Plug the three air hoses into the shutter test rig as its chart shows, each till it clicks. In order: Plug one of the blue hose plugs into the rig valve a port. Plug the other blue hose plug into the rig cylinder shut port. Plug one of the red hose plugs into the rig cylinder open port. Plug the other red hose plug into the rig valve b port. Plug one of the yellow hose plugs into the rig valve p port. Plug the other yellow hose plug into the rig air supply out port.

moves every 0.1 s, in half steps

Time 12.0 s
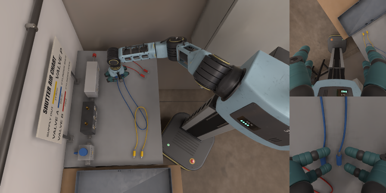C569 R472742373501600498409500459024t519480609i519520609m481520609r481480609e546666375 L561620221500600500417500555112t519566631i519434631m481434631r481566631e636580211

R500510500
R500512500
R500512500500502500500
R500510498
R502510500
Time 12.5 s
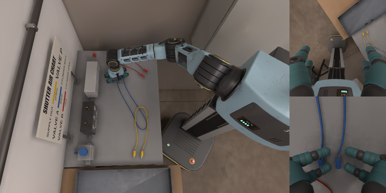C569 R472745373502600498408501460024t519480609i519520609m481520609r481480609e544667374 L561620221500600500417500555112t519566631i519434631m481434631r481566631e636580211

R502510500
R502512500
R502512500
R502512500
R504510500
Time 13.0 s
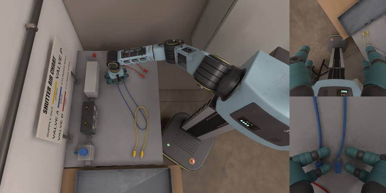C569 R472747373502600498408501460024t519480609i519520609m481520609r481480609e543668373 L561620221500600500417500555112t519566631i519434631m481434631r481566631e636580211

R504510500
R504510502
R502512502
R502498500
hold
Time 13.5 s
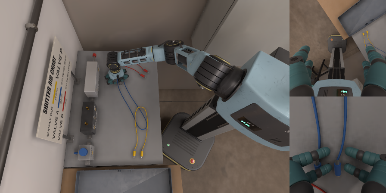C569 R472748373502600498408501460024t519480609i519520609m481520609r481480609e543668372 L561620220500600500417500555112t519566631i519434631m481434631r481566631e636580211

hold
hold
hold
hold
R504504502
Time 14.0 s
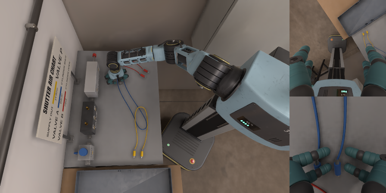C569 R472748373502600498408501460024t519480609i519520609m481520609r481480609e543668372 L561620221500600500417500555112t519566631i519434631m481434631r481566631e636580211

R504508502t500505500i500495500m500495500r500505500
R504510502
Rt500505500i500495500
Rt500505500i500495500m500496501r500504501
Rt500505500i500495500m500496501r500504501
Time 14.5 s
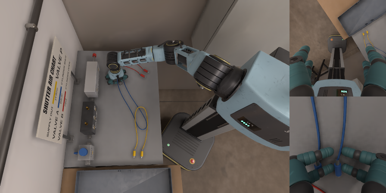C569 R472749373502600498408501460011t519487609i519514609m481514608r481486608e543668372 L561620221500600500417500555112t519566631i519434631m481434631r481566631e636580211

Rt500505500i500495500m500496501r500499501
Rt500505500i500495500m500502501
Rt500505500i500495500
Rt500505500i500495500
Rt500505501i500496501
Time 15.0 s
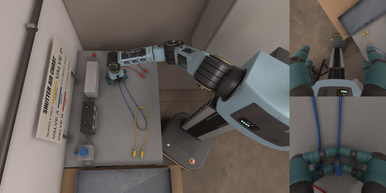C569 R472749373502600498408501460000t519493609i519509609m481514608r481486608e543668372 L561620221500600500417500555112t519566631i519434631m481434631r481566631e636580211

Rt500503500i500500501
Rt500505495i500491493m500491495r500509495
Rt500511490i500483485m500482487r500517487
Rt500514485i500478477m500478480r500522480
Rt500513487i500479479m500480482r500520482
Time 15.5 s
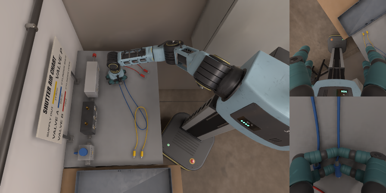C569 R472749373502600498408501460000t519496607i519506607m481511606r481488606e543668372 L561620221500600500417500555112t519566631i519434631m481434631r481566631e636580211

Ri500480480m500481483
hold
hold
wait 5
R502486500
R502466500
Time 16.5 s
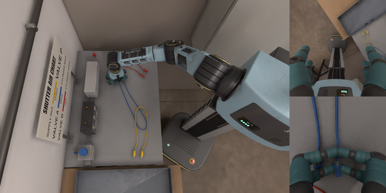C569 R472748373502600498408501460000t519496607i519506607m481511606r481488606e543668372 L561620221500600500417500555112t519566631i519434631m481434631r481566631e636580211

R502438498500494500500t500513488
R504422492500486502500
R506414464500472502500
R506420432498458500500
R505446394498444500500
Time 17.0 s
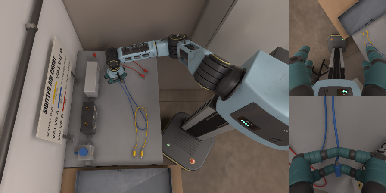C569 R472732366501600498417500445000t519496607i519506607m481511606r481488607e546664377 L561620221500600500417500555112t519566631i519434631m481434631r481566631e636580211

R505476370500432498500
R505496354500424500500
R507504350498420500500
R509504348498422500500
R509504350498424500500
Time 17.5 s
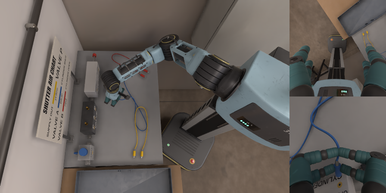C569 R473732334502600500459501409000t519496607i519506607m481511606r481488607e538663374 L561620221500600500417500555112t519566631i519434631m481434631r481566631e636580211

R503508360498432500500
R493514374498440500500
R475524402496456500500
R460530432496470500500
R454530464498484500500
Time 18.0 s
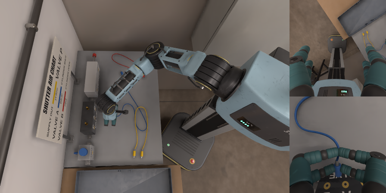C569 R468737312503600500494500400000t519496607i519506607m481511606r481488607e523664364 L561620221500600500417500555112t519566631i519434631m481434631r481566631e636580211

R460526484498492500500
R474516496
hold
hold
hold
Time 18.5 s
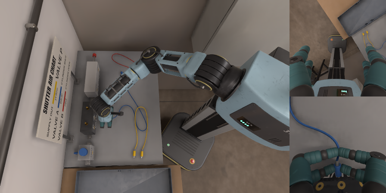C569 R464740311503600500496500400000t519496607i519506607m481511606r481488607e519665359 L561620221500600500417500555112t519566631i519434631m481434631r481566631e636580211

R502498500500500502500
hold
R504498500
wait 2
R502498500
R498496498
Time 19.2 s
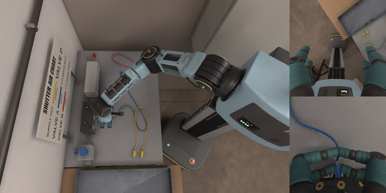C569 R464740310502600500496500400000t519496607i519506607m481511606r481488607e519665359 L561620221500600500417500555112t519566631i519434631m481434631r481566631e636580211

R494496496
R492494496
R490494496
R488494498
R486496498500498502500
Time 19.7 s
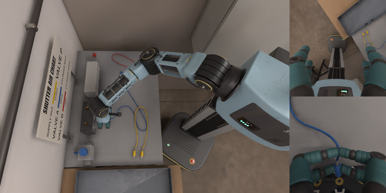C569 R461739309502600500496500400000t519496607i519506607m481511606r481488607e518665357 L561620221500600500417500555112t519566631i519434631m481434631r481566631e636580211

R488498500
R490498500
R492496500
R494496500
R492498500
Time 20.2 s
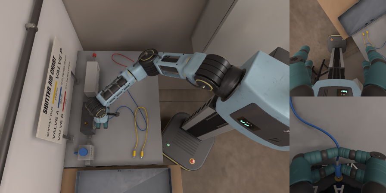C569 R459739309502600500497500400000t519496607i519506607m481511606r481488607e516665355 L561620221500600500417500555112t519566631i519434631m481434631r481566631e636580211

R492498500
R490498500
R488498500
R484498500
R482498498
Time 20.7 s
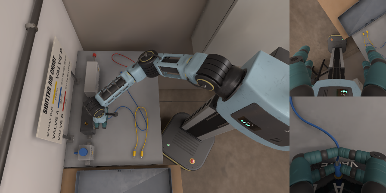C569 R457739309502600500497500400000t519496607i519506607m481511606r481488607e515665353 L562620221500600500417500555112t519566631i519434631m481434631r481566631e636580211

R480498500
R480498498
R482498500
hold
R490496500500500500500
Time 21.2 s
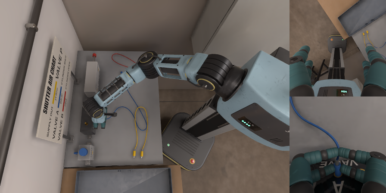C569 R455739309501600500497500400000t519496607i519506607m481510606r481488607e515665352 L562620221500600500417500555112t519566631i519434631m481434631r481566631e636580211

hold
hold
R492496500t500512489i500481481
R494496500t500507493i500487487m500487489r500515487
R496496500t500495499i500500497m500498498r500504497
R498496500t500487501i500511501m500507502r500495501
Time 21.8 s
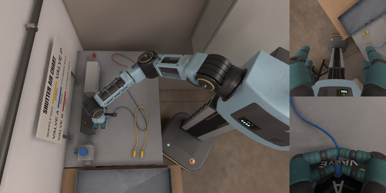C569 R455739309501600500497500400000t519493607i519506606m481511607r481487608e515665352 L562620221500600500417500555112t519566631i519434631m481434631r481566631e636580211

Rt500486503i500514503m500508503r500494502
R502496502t500488503i500514503m500508503r500494502
R510482502t500495501i500507501m500505501
R518462504t500499500i500502500r500498500
R526444516500504500500t500501500i500499500m500501500r500500499
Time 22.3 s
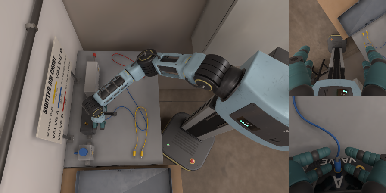C569 R456736309501600500497500400024t519480609i519520609m481520609r481481609e515664354 L561620221500600500417500555112t519566631i519434631m481434631r481566631e636580211

R532438534500510500500m500499500r500501500
R538450564500524498500t500501500
R543468594500538498500t500499500i500501500m500501500r500499500
R545486622500552498500m500501500
R547496638500562498500
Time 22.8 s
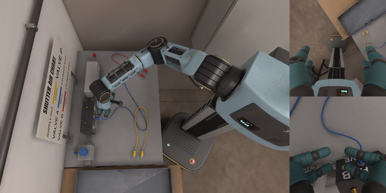C569 R464728326501600499473499404024t519480609i519520609m481520609r481481609e525661368 L561620221500600500417500555112t519566631i519434631m481434631r481566631e636580211

R549502644502570498500
R549506646502574498500
R549506646502576498500
R549508644502574498500
R547510640502570500500
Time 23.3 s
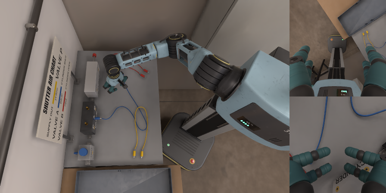C569 R474729357502600497427499432024t519480609i519520609m481520609r481480609e545663377 L561620221500600500417500555112t519566631i519434631m481434631r481566631e636580211

R545514630502562500500
R539528608502550500500
R531542582502538500500
R518552550502524500500
R510550524502514500500
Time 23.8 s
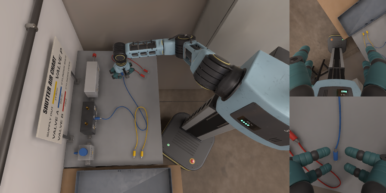C569 R480736376501600497409500458024t519480609i519520609m481520609r481480609e555665378 L561620221500600500417500555112t519566631i519434631m481434631r481566631e636580211

R506534508
R504516502500502500500
hold
hold
hold
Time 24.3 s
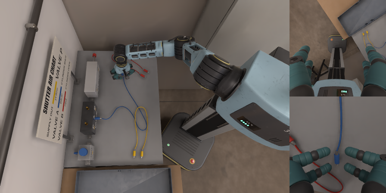C569 R480740377501600497409500459024t519480609i519520609m481520609r481480609e554666377 L561620221500600500417500555112t519566631i519434631m481434631r481566631e636580211

hold
hold
hold
R504496500
hold
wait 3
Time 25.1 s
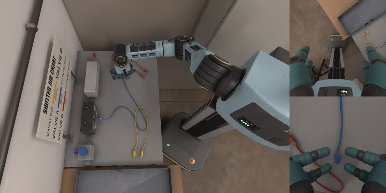C569 R481739377501600497409500459024t519480609i519520609m481520609r481480609e555666377 L561620221500600500417500555112t519566631i519434631m481434631r481566631e636580211

R504510502500498500500
R504520502500496500500
R506528504
R504530502500496500500
R504528502
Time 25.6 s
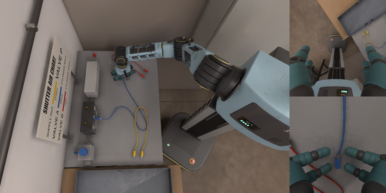C569 R481745377502600497410500457024t519480609i519520609m481520609r481480609e554667376 L561620221500600500417500555112t519566631i519434631m481434631r481566631e636580211

R502526500
R504526502
R504524500
hold
R504508500
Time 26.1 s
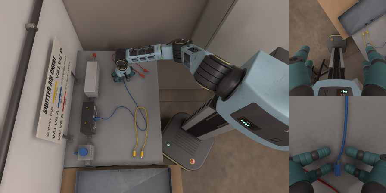C569 R481749377501600497410500456024t519480609i519520609m481519608r481481608e553669375 L561620221500600500417500555112t519566631i519434631m481434631r481566631e636580211

Rt500505500i500495500m500496501r500504501
hold
Rt500505500i500495500r500504501
Rt500505500i500495500m500496501r500504501
Rt500505500i500495500m500496501r500504501
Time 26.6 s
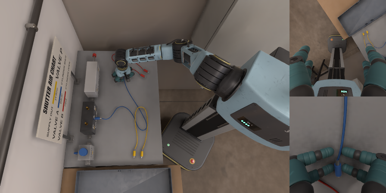C569 R481749377501600498410500456011t519487609i519514608m481514608r481486608e553669374 L561620221500600500417500555112t519566631i519434631m481434631r481566631e636580211

Rt500504500
Rt500504501i500496501m500502502r500498502
Rt500504500i500495500m500502501r500498501
Rt500505500
Rt500505500i500495500
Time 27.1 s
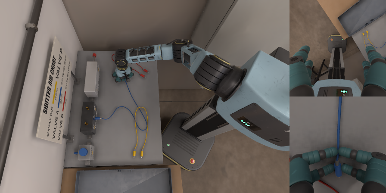C569 R481749377501600498410500456000t519493609i519509609m481514608r481486608e553669374 L561620221500600500417500555112t519566631i519434631m481434631r481566631e636580211

Rt500505500
Rt500502498i500496497m500497499r500503499
Rt500508493i500487490m500487492r500513492
Rt500513487i500480480m500480483r500520483
Rt500514486i500479478m500480481r500521481
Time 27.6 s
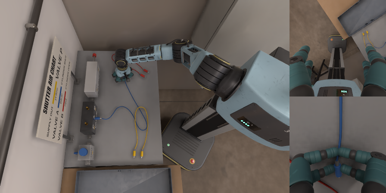C569 R481749377501600497410500456000t519495608i519507608m481511606r481488606e553669374 L561620221500600500417500555112t519566631i519434631m481434631r481566631e636580211

Ri500480479m500481482r500520482
R504504502t500513488m500481483
Ri500480480r500519483
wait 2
R504486500
R504466500500498500500
R502440500502484496500
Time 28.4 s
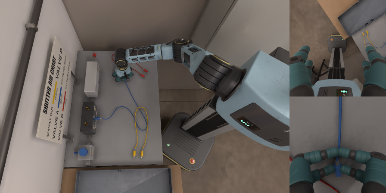C569 R481747377501600498410500456000t519496607i519506608m481511606r481488606e553668375 L561620221500600500417500555112t519566631i519434631m481434631r481566631e636580211

R500424502506466492500
R494422506512444486500e472462522
R486430510518428482500e460470512
R472450518522418482500e452484500
R462472526524416484500e448486496
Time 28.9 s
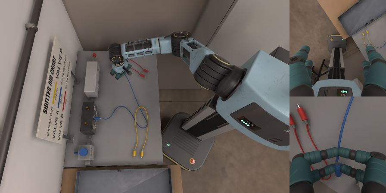C569 R479733379509599509435513425000t519496607i519506608m481511606r481488606e549662379 L561620221500600500417500555112t519566631i519434631m481434631r481566631e636580211

R454494528524416488500
R450510528526416490500
R446522520524424494500
R442532514522438498500
R444532506514460502500
